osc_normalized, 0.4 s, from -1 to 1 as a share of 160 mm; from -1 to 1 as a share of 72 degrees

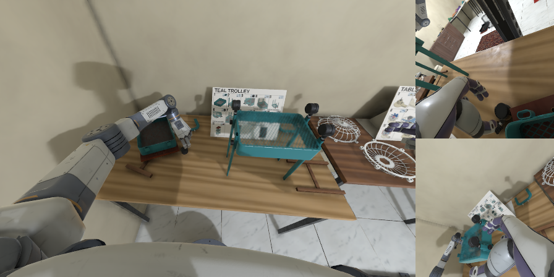R 425 -524 401, 0 100 0, 94 0 -34, 79, tips 15 0 124, 24 93 125, 6 94 126, -10 40 66, -22 39 60. L 597 179 88, 7 -7 -100, 75 66 0, 49, tips 15 -15 125, 23 -79 125, 6 -78 125, -10 -40 66, -21 -39 60. Base. Head 5 49. Camera 128 6 679, 65 5 -76, 8 -100 0

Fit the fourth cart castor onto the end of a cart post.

[0.000, 0.000, 0.000, 0.000, 0.000, 0.000, -0.65, 0.000, 0.000, 0.000, 0.000, 0.000, 0.000, 0.000, 0.000, 0.000, 0.000, 0.000, 0.000, 0.000, 0.000, 0.000, -0.006, 0.010, -0.107, 0.003, 0.004, -0.024, -0.01, 0.000, 0.000, 0.000, 0.000, 0.000, 0.000, 0.000, 0.000, 0.000, 0.000, 0.000, 0.000, 0.000, 0.000, 0.000, 0.000, 0.000, 0.000, 0.000, 0.000]
